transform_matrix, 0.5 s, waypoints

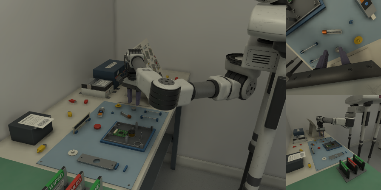R 687 38 60, 0 1 -100, 99 -14 0, 34. Base. Camera 191 977 584, 39 -82 -42, -90 -44 3
matrix: 0.140 0.990 -0.002 0.687 0.990 -0.140 0.011 0.038 0.011 -0.004 -1.000 0.060; gripper: 0.034
base: 0.000 0.000 0.000

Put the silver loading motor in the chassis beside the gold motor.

matrix: 0.213 0.977 0.000 0.699 0.977 -0.213 0.007 0.016 0.007 -0.001 -1.000 0.042
